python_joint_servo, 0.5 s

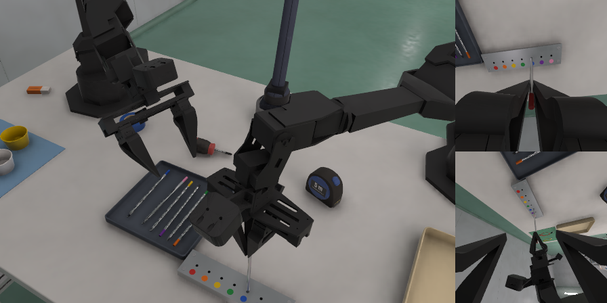R joints 44 13 88 19 39 -27, 430 -58 205, 33 61 -72, -87 50 2, 66. L joints 42 45 39 -4 88 22, 503 90 135, 16 -6 -98, 35 94 0, 4. Camera 841 185 637, -70 -26 -66, -35 94 0
right.servo_j([0.763, 0.220, 1.537, 0.340, 0.675, -0.469])
right.gripper.move(0.066)
left.servo_j([0.733, 0.777, 0.675, -0.067, 1.529, 0.376])
left.gripper.move(0.004)

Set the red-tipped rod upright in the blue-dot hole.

left.servo_j([0.730, 0.784, 0.658, -0.050, 1.535, 0.250])
left.gripper.move(0.000)
